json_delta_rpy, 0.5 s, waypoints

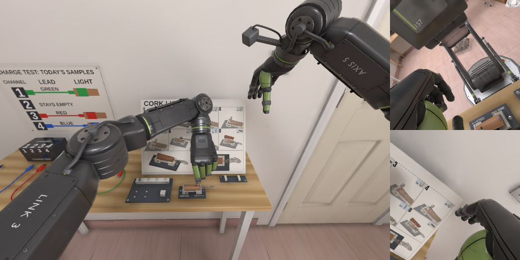R 549 -205 1109, 0 0 -100, 100 0 0, 96, tips 15 -12 123, 21 106 124, 4 106 125, -13 107 122, -28 104 102. L 448 -18 901, -5 -1 -100, 100 4 -5, 14, tips 18 -27 106, 17 -68 108, 6 -44 74, -10 -40 66, -22 -39 60. Base. Camera 113 -3 1275, 85 -2 -52, -2 -100 0

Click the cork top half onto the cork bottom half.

{"right": {"position": {"x": 0.4, "y": 0.1, "z": -0.1}, "thumb": {"thumb_x": -0.1, "thumb_y": 0.0, "thumb_z": 0.0}}, "left": {"position": {"x": -6.3, "y": -6.3, "z": 7.5}, "rotation": {"roll": 0.0, "pitch": 0.2, "yaw": 0.0}, "grip": 0.14, "thumb": {"thumb_x": -0.1, "thumb_y": 0.1, "thumb_z": 0.0}, "index": {"index_x": 0.2, "index_y": 0.7, "index_z": -0.4}, "middle": {"middle_x": -0.3, "middle_y": -0.1, "middle_z": -0.1}, "ring": {"ring_x": -0.1, "ring_y": -0.1, "ring_z": -0.2}, "little": {"little_x": 0.5, "little_y": 0.1, "little_z": 0.3}}, "base": {"forward": 0.0, "left": -0.1, "turn_left": 0.0}}
